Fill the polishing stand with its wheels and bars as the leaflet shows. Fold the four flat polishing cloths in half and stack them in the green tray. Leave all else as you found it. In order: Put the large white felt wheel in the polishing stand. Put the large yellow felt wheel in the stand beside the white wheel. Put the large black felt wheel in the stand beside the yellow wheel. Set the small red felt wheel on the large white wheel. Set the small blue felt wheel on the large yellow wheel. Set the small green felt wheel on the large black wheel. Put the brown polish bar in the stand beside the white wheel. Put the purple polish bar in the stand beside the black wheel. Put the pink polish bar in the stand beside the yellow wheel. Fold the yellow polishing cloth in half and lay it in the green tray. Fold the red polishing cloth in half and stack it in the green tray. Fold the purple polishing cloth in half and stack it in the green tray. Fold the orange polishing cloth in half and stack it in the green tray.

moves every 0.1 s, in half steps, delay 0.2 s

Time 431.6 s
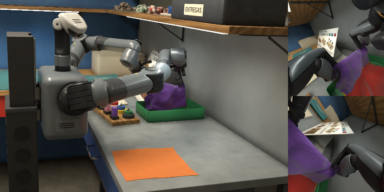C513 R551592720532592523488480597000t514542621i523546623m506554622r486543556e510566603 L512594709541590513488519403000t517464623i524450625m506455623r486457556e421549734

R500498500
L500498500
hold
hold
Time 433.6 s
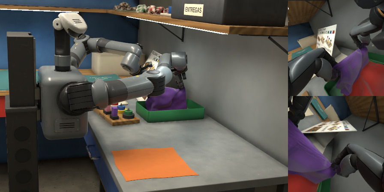C513 R553597719531592524488479597000t514542621i523546623m506554622r486543556e512569602 L513600708541590513488519403000t517464623i524450625m506455623r486457556e423550734

R511510475 L511510473
R511510473 L509510473
R509508475 L509510473
R507508477 L509508475
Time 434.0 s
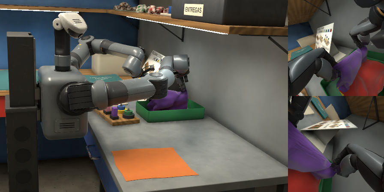C513 R555600714532592524488479597000t514542621i523546623m506554622r486543556e514571598 L515603703541590513488519403000t517464623i524450625m506455623r486457556e429551733

R507506477 L509506475
R509506477 L507506475
R509506479e507498479 L507506477
R508504481 L507506477
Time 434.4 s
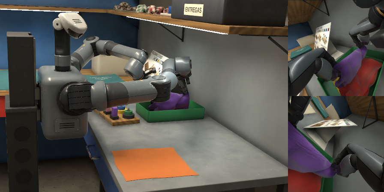C513 R557601709532592524488479597000t514542621i523546623m506554622r486543556e517572592 L517604698541590513488519403000t517464623i524450625m506455623r486457556e435551731

R506502485 L506504481
R501502488 L504500486
R500500498 L500498500
R497498510 L497498512
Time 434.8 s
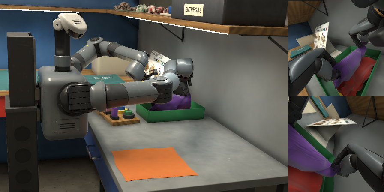C513 R558603705531592524488479597000t514542621i523546623m506554622r486543556e518572588 L519606693541590513488519403000t517464623i524450625m506455623r486457556e441552729

R494496519 L493498523
R493496523 L490498529
R491496525 L490498529
R491496525 L490498529
